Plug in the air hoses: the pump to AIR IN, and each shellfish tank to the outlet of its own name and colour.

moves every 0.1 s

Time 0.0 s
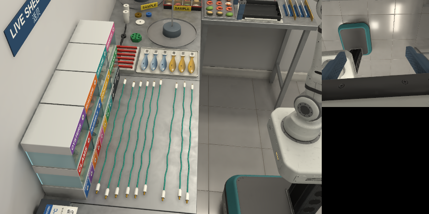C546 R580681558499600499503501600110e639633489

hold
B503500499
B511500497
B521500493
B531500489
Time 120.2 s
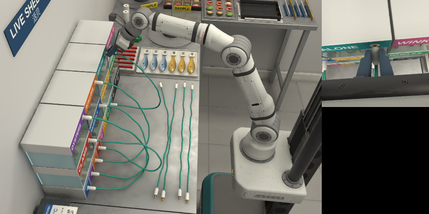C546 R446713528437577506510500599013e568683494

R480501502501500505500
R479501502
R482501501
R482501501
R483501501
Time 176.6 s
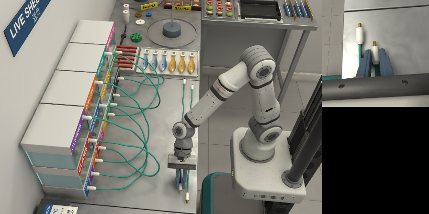C546 R520791415495577436400500507013e582677469

hold
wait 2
R501486501500503500500
R502471503500506499500
R505460508500511499500
R505457512500516498500
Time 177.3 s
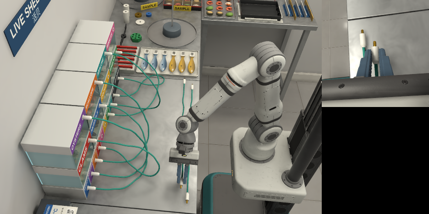C546 R521781417490577437401501516012e593674472

R504458515500518498500
R503463517500519497500
R500468518499519497500
R499471518499519497500
R498473519499519497500
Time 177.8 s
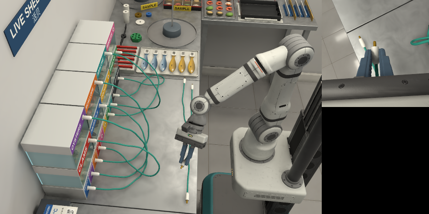C546 R522762426473577442413506549012e617671479

R496475520498519496500
R495476521497519496500
R493478522497519497500
R492480523497519497500
R491481524497519497500
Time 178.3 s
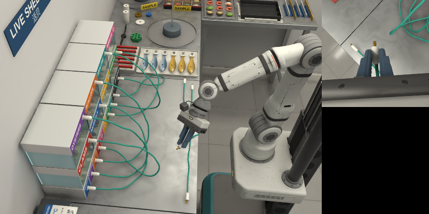C546 R520749437459577451436515576012e629673481

R489482524497519497500
R488483525496519497500
R486485526495518497500
R485486527495518498500
R482488529495519499500
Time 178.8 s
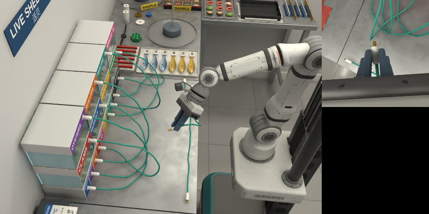C546 R513740451448576460467525591012e633673479

R480489530495519499500
R479491531495518499500
R476493531494518499500
R474496533494519500500
R470498535494519500500
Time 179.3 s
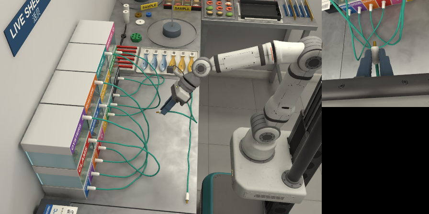C546 R501736468437573472500535594012e627672477

R466502536494518501500
R462506537494517502500
R460513537495516502500
R459518535497514502500
R459524530498510501500
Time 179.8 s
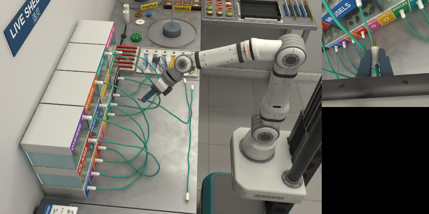C546 R480741488430570486526544586012e608672479

R460530525499507501500
R462537518502503501500
R466542511504499500500
R470546503506495499500
R475549496509492498500
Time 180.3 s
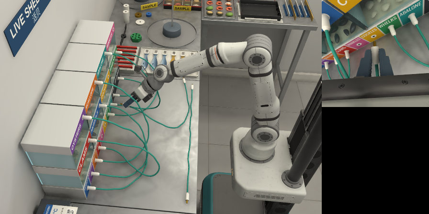C546 R461761496429570490529541586012e582677485

R481550488511489498500
R486549482511487498500
R488542481511488498500
R489532483509490498500
R494517490505494499500
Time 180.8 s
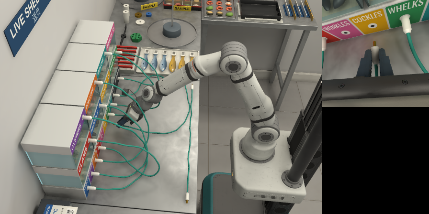C546 R452785488434575491512523597012e564685484

R498505497
hold
hold
R492497503
R485495506
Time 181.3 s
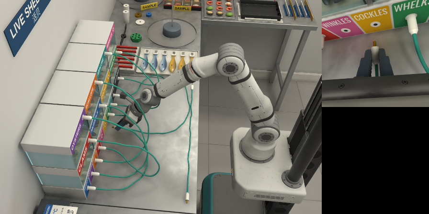C546 R450785488434575490510521597012e562686484

R483497506
R486498504
R488498502
R490499501
R489500500501500501500
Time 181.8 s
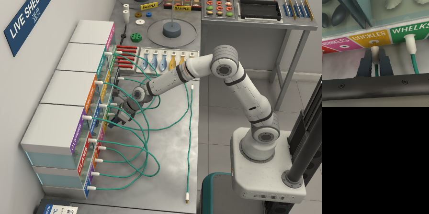C546 R443784490435575490510521597012e557689486

R487500501501500502500
R484500501500500503500
R481500502500501503500
R481500502
R482500502501501504500
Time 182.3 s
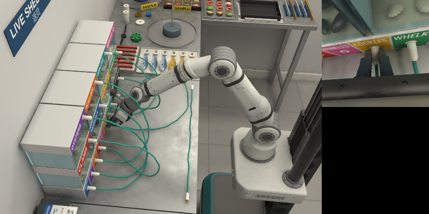C546 R441784490435575490510521597012e555690486

hold
R483500501
R491500501501501502500
R499500500500500500500
R501500500
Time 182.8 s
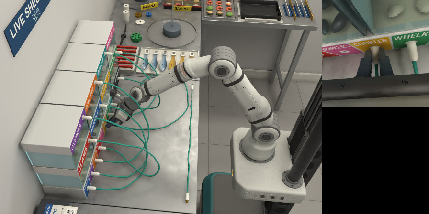C546 R441784490435575490510521597012e555690486

hold
hold
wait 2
R499500500
R498500500500500500512
hold
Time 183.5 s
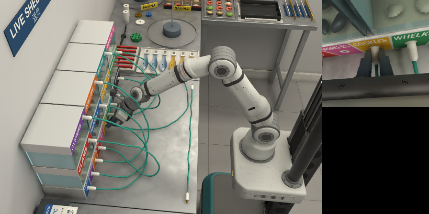C546 R441784490434575490509521597012e555690486

R499500500
hold
hold
hold
hold
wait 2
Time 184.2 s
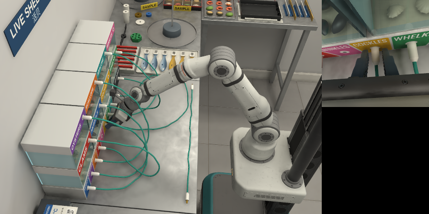C546 R440785490434575490510521597024e555690486

R504491501
R510481504
R519475510499501500500
R526475515498502499500
R535474514499505499500
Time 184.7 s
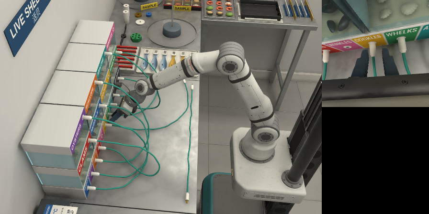C546 R448776494435575490511522597024e564684486

R542472509499509499500
R546471502500512499500
R547472499501513499500
R547472497502514499500
R547473496502516498500
